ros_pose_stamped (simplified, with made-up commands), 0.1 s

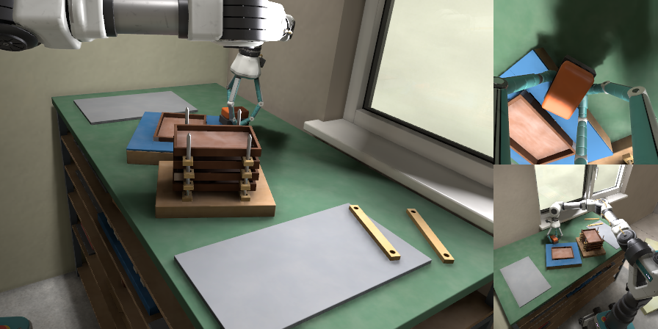R 405 -658 858, 5 10 -99, -93 -35 -8, 37, tips 0 -40 199, 6 17 194, -5 17 194. Base. Camera -738 -484 1290, 88 -17 -44, -15 -99 8
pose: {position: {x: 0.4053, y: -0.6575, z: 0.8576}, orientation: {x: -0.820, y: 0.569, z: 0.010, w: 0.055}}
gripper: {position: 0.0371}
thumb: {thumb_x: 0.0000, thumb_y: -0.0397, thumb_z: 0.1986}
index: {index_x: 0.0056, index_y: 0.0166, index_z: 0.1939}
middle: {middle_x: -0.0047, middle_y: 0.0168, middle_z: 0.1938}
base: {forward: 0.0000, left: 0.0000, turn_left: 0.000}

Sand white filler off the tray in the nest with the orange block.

pose: {position: {x: 0.4367, y: -0.6306, z: 0.8579}, orientation: {x: -0.846, y: 0.529, z: 0.017, w: 0.063}}
gripper: {position: 0.0223}
thumb: {thumb_x: 0.0000, thumb_y: -0.0037, thumb_z: 0.1891}
index: {index_x: -0.0057, index_y: -0.0036, index_z: 0.1863}
middle: {middle_x: 0.0044, middle_y: -0.0061, middle_z: 0.1868}
base: {forward: 0.0000, left: 0.0001, turn_left: 0.000}
